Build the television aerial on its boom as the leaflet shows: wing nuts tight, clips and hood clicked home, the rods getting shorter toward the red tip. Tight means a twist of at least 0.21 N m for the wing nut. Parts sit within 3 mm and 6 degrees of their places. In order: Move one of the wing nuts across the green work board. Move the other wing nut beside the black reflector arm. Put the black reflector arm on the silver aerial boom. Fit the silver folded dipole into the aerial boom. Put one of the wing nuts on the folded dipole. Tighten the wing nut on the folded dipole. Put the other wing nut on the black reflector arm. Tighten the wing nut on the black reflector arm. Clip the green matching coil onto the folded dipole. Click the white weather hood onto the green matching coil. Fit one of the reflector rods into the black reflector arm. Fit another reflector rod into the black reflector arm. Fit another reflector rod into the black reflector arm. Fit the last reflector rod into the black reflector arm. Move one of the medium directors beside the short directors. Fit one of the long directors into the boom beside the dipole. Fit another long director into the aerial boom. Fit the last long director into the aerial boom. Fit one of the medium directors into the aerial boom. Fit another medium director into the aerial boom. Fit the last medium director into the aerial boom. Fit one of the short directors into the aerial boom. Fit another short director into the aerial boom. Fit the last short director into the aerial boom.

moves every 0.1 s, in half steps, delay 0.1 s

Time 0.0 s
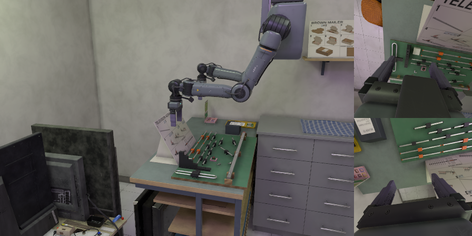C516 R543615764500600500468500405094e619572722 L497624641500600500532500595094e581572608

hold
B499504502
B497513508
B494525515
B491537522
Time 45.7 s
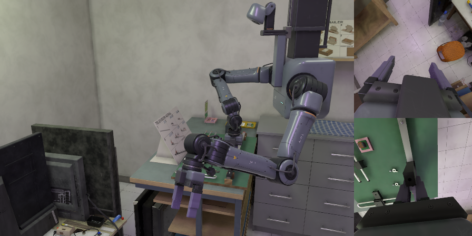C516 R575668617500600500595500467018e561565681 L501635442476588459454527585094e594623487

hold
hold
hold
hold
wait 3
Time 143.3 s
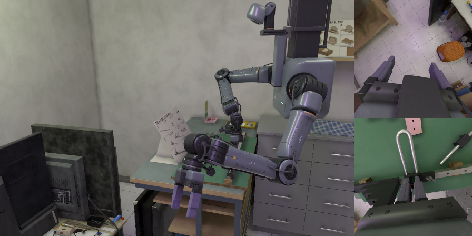C516 R581673637498600501533500594013e573568701 L501635442476588459454526585094e594623487

R501506492
hold
R498506493
R497506490
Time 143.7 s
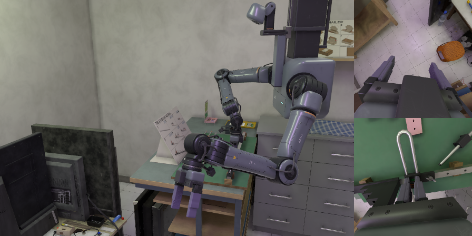C516 R581674637499600501533499594013e572568700 L501635442476588459454526585094e594623487

R497506490
R496504494
R494504493
R492504493
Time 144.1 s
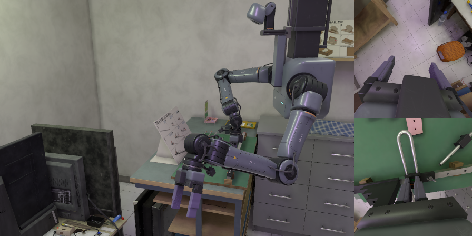C516 R581674637499600501533499594013e572568700 L501635442476588459454526585094e594623487

R491504494
R490504498
R488504497
R487504499
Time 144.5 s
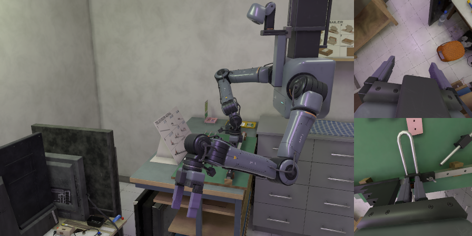C516 R580674637500600501533499594013e573568701 L502635442476588459454526585094e594623487

R491504501
R495504502
hold
R498504506
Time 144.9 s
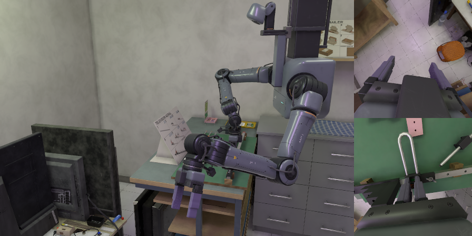C516 R580673637500600500533500594013e573568702 L501635442476588459454527585094e594623487

R500504506
R502506507
R502504507
R503504510
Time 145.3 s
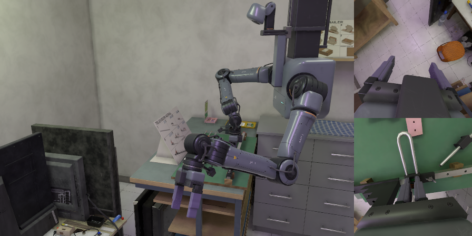C516 R580674638499600499533501594013e574568703 L501635442476588459454527585094e594623487

R503506510
R504506506
R507506505
hold
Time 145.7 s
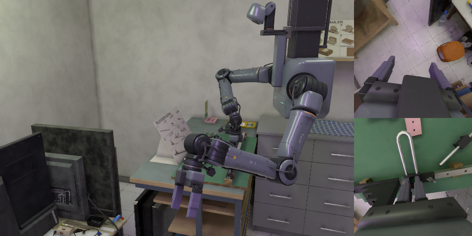C516 R580674638499600499533501594013e574568703 L501634442476588459454527585094e594623487

R509506504
R510506502
R511506500
R511506500
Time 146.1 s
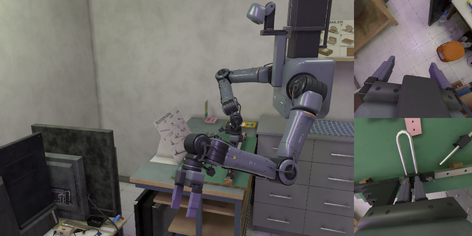C516 R581674638498600500533501594013e574568702 L501634442476588459454526585094e594623487

R510506497
R508506497
R507508494
R505506493
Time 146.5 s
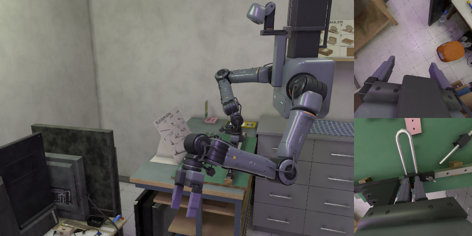C516 R581673638498600501533500594013e573569701 L501635442476588459454526585094e594623487

R503506493
R502506490
R500506489
R498506489
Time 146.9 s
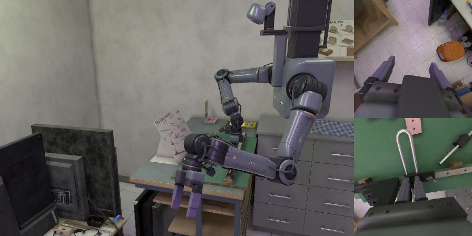C516 R581673637498600501533499594013e572569700 L501635442476588459454526585094e594623487

R500506489
R497504490
hold
R495506490
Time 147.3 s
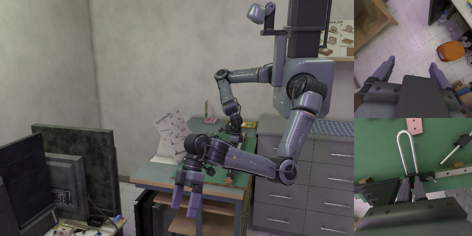C516 R581674637499600501533499594013e572569700 L501635442476588459454526585094e594623487

R493504491
R491504490
R490504492
R490504494
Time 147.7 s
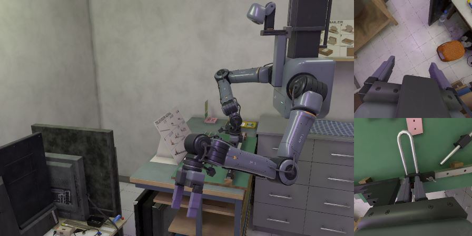C516 R580674637500600501533499594013e572568700 L502635442476588459454526585094e594623487

R487504495
R487504495
R488504497
R492504499
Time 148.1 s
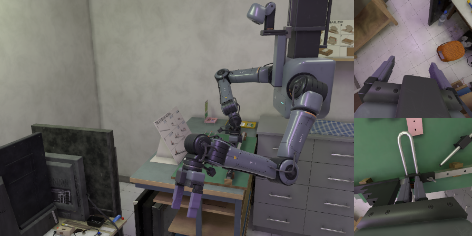C516 R580674637500600501533499595013e573568701 L502635442476588459454526585094e594623487

R494504500
R496504500
R497504503
R501504503
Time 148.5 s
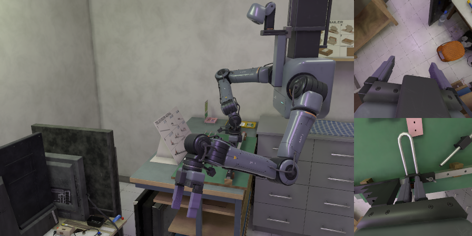C516 R580673637500600500533500594013e573568702 L501635442476588459454527585094e594623487

R503506503
R503504503
R499504502
hold
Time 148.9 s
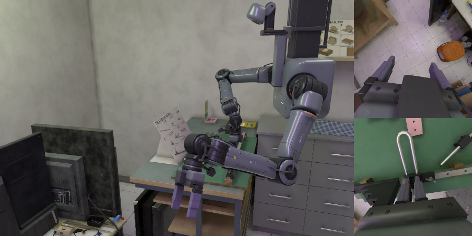C516 R580674637499600500533501594013e574568702 L501635442476588459454527585094e594623487

R499506502
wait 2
R500506500
R502506501
hold
R502504501500504500500
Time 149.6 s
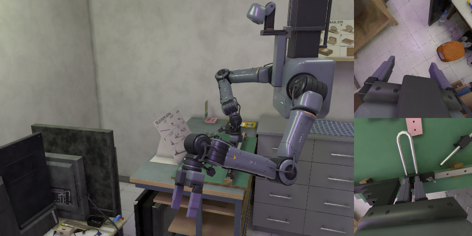C516 R580674637499600500533500594013e574569702 L501635442476588459454526585094e594623487

R503506499500506500500
R504506500500500500500
R504506500500494500500
R503504499500494500500
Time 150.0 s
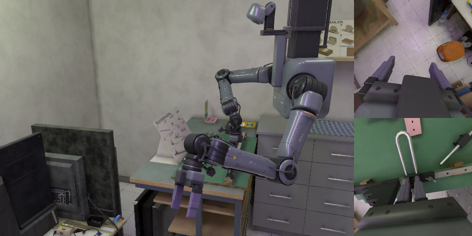C516 R580674637499600500535500594013e574569702 L501635442476588459454526585094e594623487

R503506499
R504506500500504500500
R504506500500508500500
R503506499501504498500
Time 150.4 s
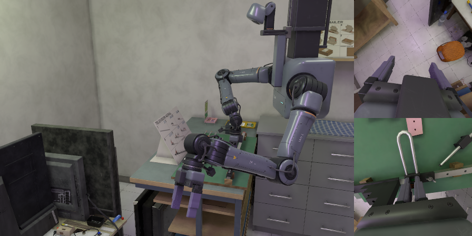C516 R580674637499600500534500594013e574569702 L501635442476588459454526585094e594623487

R503506499501496498500
R504504501500492500500
R504506501
R504506501500502500500
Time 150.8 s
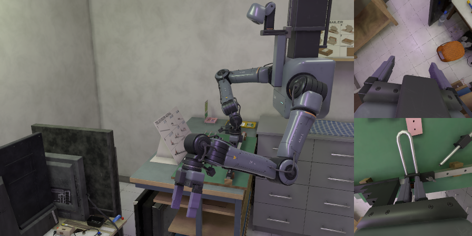C516 R580674637499600500532500595013e574569702 L501635442476588459454526585094e594623487

R504506501500508500500
R506506502
R506506500501498498500
R506506500501492498500
